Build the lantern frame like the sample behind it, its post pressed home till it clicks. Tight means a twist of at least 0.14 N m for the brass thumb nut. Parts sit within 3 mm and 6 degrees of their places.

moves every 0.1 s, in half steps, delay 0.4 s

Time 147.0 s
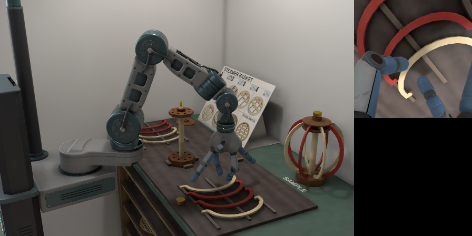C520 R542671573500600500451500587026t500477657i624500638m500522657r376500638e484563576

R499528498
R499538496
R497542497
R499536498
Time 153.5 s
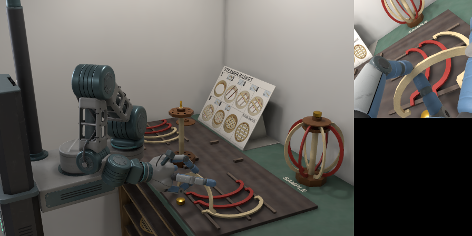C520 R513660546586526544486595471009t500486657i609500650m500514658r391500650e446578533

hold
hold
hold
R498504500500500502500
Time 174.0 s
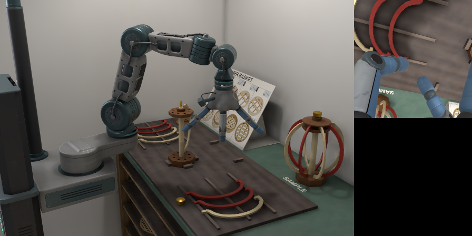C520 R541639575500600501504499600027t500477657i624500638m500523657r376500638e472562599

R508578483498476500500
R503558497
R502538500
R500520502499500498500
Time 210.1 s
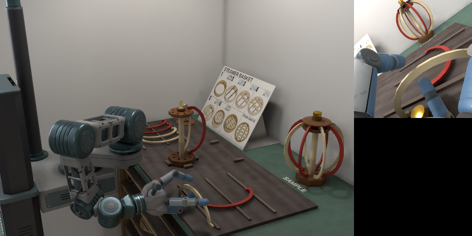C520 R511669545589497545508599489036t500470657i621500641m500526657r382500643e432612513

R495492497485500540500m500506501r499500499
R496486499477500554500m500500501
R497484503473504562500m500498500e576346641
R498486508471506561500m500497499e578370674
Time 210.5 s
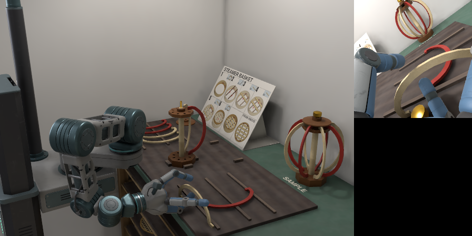C520 R511669545589500545505599489038t500470657i623500639m500528657r377500639e433609514

R501486515468506558500m500498499e575396682
R503488515467506552500e559424670
R502492511475506537500m500499500e533456631
R500494508482506525500
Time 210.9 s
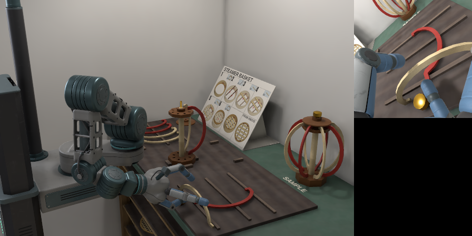C520 R509668545580544540464589473042t500470657i624500638m500531658r376500638e449575543

R500496508482506525500
R502498517476506531500
R499500533465508543500
R494502542458510550500
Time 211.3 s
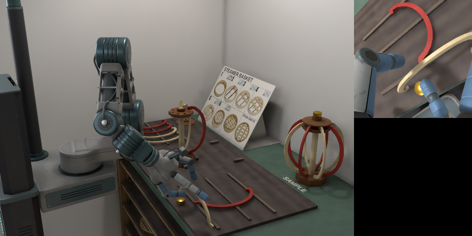C520 R509667547563573526438568461041t500470657i624500638m500530657r376500638e457564567

R488506551454510547500
R483512554456508541500
R485518540466506529500
R493524521479504518500e508510516
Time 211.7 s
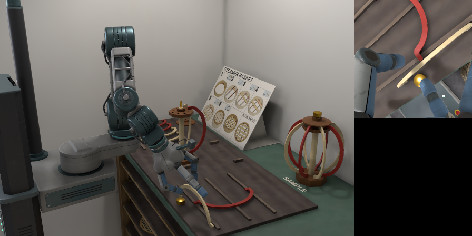C520 R508667551540592505420538454040t500470657i624500638m500529657r376500638e457559597

R499528506489500510500
R500526500
R502516499500500500500
hold
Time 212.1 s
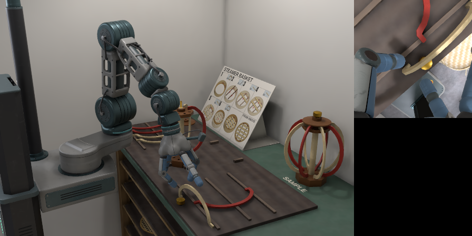C520 R505670560515596478412504453040t500470657i624500638m500529657r376500638e454559608

hold
R498500500
hold
R499502498
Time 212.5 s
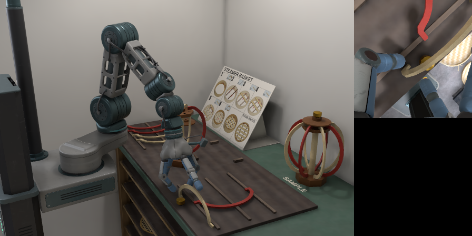C520 R505674560513596476412500453040t500470657i624500638m500529657r376500638e456560607

Rt500504500m500496500
hold
Rt500504500m500495500
Rt500504500m500495500
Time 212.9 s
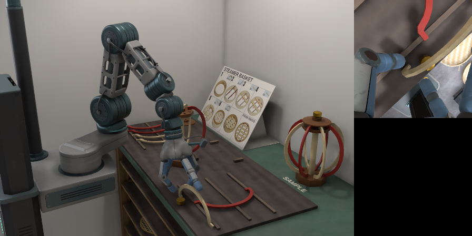C520 R505674560513596476411500453040t500470657i624500638m500529657r376500638e456560606

Rt500504500m500495500
Rt500504500m500495500
Rt500504500m500495500
Rt500504500m500495500
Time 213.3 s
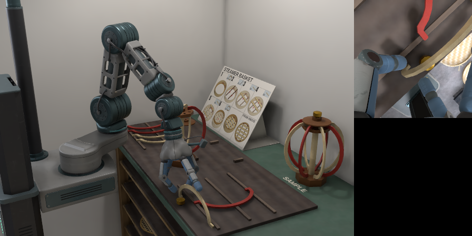C520 R505675560513596476411500453033t500474657i624500638m500526657r376500638e456560606

Rt500504500m500495500
Rt500504500m500495500
Rt500504500m500495500
Rt500504500m500495500
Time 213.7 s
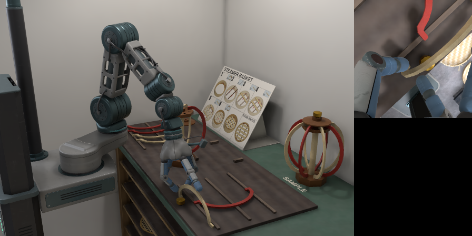C520 R505675560513596476411500453022t500479657i624500638m500520657r376500638e456560606

Rt500504500m500495500
Rt500504500m500495500
Rt500505500m500495500
Rt500501500m500498499
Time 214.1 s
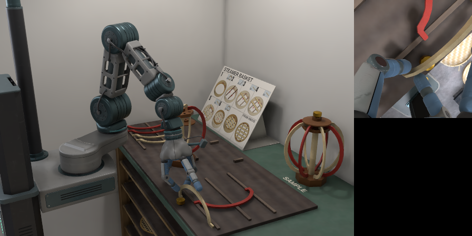C520 R505675560513596476411500453011t500484657i624500638m500514657r376500638e456560606

Rt500503498i499500501m500494496r502500501
Rt500505496i494500505m500490493r506500505
Ri493500506m500491494r507500506
Rt500506497i493500506m500491495r507500505
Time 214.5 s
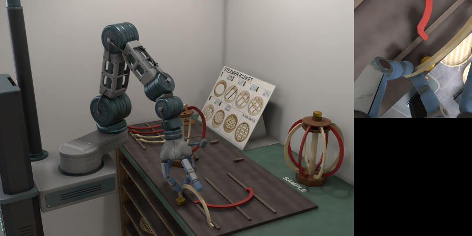C520 R505675560513596476411500453003t500488658i624500638m500510658r376500638e456560606

Ri493500505m500491496r507500505
Ri493500505r507500505
Ri493500505r507500505
R500498500i493500505r507500505
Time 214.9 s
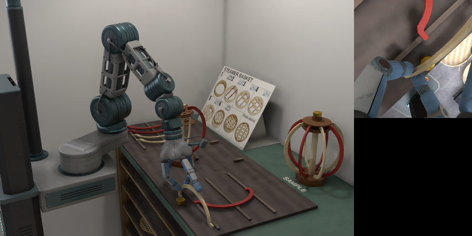C520 R505675560513596476411500453001t500488657i620500642m500509657r380500642e456560606

R500488500501500502500i493500505r507500504
R501474502505500503500i493500505r507500504
R503448503513500507500i495500503r508500504
R505424505516498510500
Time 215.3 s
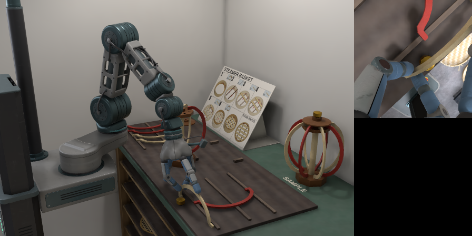C520 R505675560513596476411500453001t500488657i613500647m500509657r389500648e456560606

R507410506518498510500i499500500r506500503
R508404510520496511500i497500501
R510402519518492510500i496500502
R514406528516486510500i494500503
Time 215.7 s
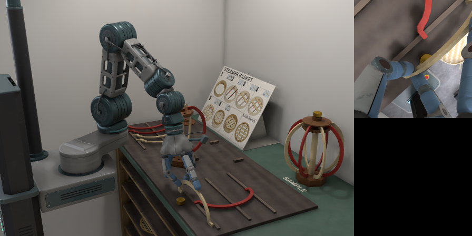C520 R505669560511597480412500453001t500488657i608500651m500509657r397500653e454560608

R519418541512478509500i494500503
R524430549509472506500
R521452544505476503500i496500502
R515472532503480503500
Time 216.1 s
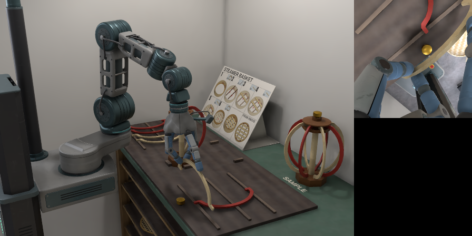C520 R506649563504600493413500450001t500488657i604500652m500509657r402500656e450559610

R511482525501484502500
R511484525502486500500
R517474541500478500500
R525462559500470500500
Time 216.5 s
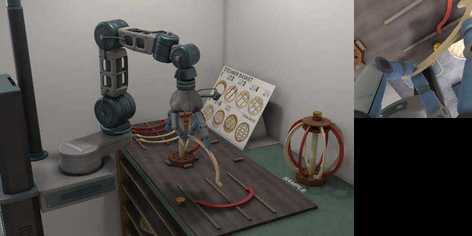C520 R510634572501600499423500436001t500488657i599500655m500509657r403500656e450558611

R537450580500464500500
R540442594500462500500
R535444596502466500500
R526454592502472500500
